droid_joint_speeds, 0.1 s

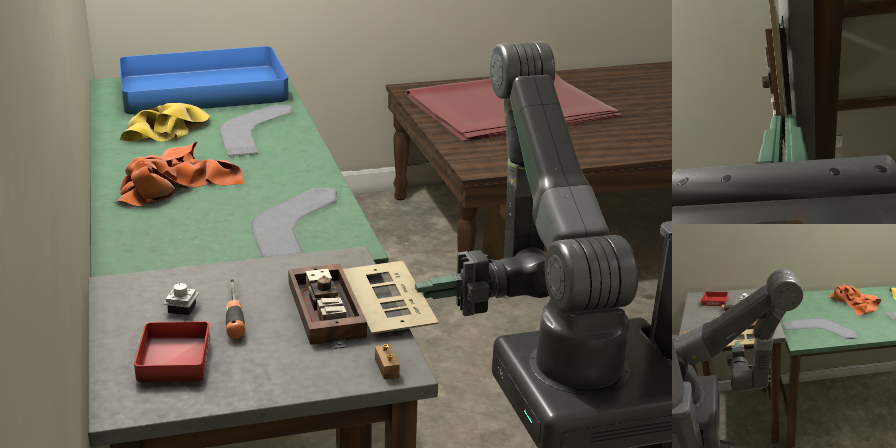R joints 92 65 120 88 88 -95, 273 -220 16, 100 0 -3, -3 1 -100, 3. Torso joints 385. Base. Camera 758 1290 960, -19 -87 -45, -98 22 -1

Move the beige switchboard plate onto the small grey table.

[0.02, 0.12, -0.05, -0.02, 0.00, -0.06, 1.00, -0.001, 0.000, 0.000, 0.00]
